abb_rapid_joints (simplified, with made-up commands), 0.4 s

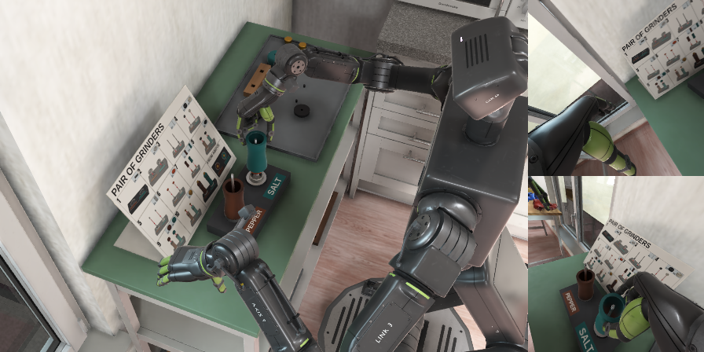R joints 51 30 -40 97 66 -76 22, 520 -70 978, -19 33 -93, 86 50 0, 32, tips 15 13 124, 15 76 125, 6 45 63, -10 43 56, -22 42 51. L joints 32 59 -9 114 56 -90 25, 475 369 1025, 0 0 -100, -100 0 0, 96, tips 15 12 123, 21 -106 124, 4 -106 125, -13 -107 122, -28 -104 102. Torso joints 437. Base. Camera 135 848 2085, 23 -58 -78, -93 -36 0
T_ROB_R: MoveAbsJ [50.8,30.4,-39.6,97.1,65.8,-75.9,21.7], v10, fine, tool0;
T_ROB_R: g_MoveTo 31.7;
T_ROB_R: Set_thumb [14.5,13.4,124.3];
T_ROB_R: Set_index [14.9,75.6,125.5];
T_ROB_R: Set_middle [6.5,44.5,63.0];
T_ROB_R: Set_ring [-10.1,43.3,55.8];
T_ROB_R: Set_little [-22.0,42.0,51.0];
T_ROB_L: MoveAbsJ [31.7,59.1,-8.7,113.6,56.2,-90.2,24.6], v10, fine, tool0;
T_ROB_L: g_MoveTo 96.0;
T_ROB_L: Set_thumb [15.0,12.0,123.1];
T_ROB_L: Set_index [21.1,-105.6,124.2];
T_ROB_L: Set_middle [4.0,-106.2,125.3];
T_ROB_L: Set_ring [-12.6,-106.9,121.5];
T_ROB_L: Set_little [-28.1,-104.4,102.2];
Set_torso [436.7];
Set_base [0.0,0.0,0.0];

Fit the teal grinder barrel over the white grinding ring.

T_ROB_R: MoveAbsJ [45.9,30.4,-40.7,95.2,63.6,-70.6,18.3], v150, fine, tool0;
T_ROB_R: g_MoveTo 16.3;
T_ROB_R: Set_thumb [15.7,31.6,121.4];
T_ROB_R: Set_index [16.9,57.5,122.1];
T_ROB_R: Set_middle [6.5,44.2,63.1];
T_ROB_R: Set_ring [-10.2,43.6,55.5];
T_ROB_R: Set_little [-21.6,42.0,51.2];
Set_base [0.0,0.1,0.0];
